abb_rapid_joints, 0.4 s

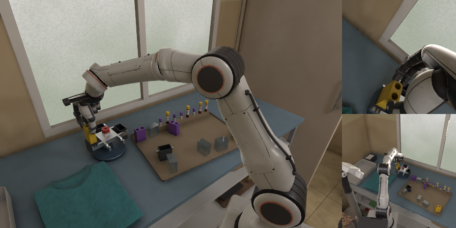R joints 1 28 81 -29 40 18, 802 -28 176, 2 -2 -100, 96 -29 2, 45, tips 21 32 176, 34 98 178, 8 99 178, -15 61 79, -31 60 72. Torso joints 512. Base. Camera 121 467 709, 42 -74 -52, -87 -50 1
MoveAbsJ [0.5,28.3,81.2,-29.2,40.5,18.0], vmax, fine, tool0;
g_MoveTo 45.2;
Set_thumb [20.9,31.9,176.2];
Set_index [33.9,98.1,177.7];
Set_middle [8.5,98.6,177.7];
Set_ring [-14.6,61.1,79.4];
Set_little [-31.2,59.5,72.2];
Set_torso [512.2];
Set_base [0.0,0.0,0.0];

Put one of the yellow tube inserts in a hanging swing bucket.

MoveAbsJ [0.5,28.4,81.7,-29.3,39.8,18.5], vmax, fine, tool0;
g_MoveTo 30.8;
Set_thumb [23.4,53.8,171.3];
Set_index [32.7,86.7,175.1];
Set_middle [8.0,88.1,174.6];
Set_ring [-14.9,61.6,79.0];
Set_little [-30.6,59.5,72.2];
Set_base [0.1,0.0,0.0];
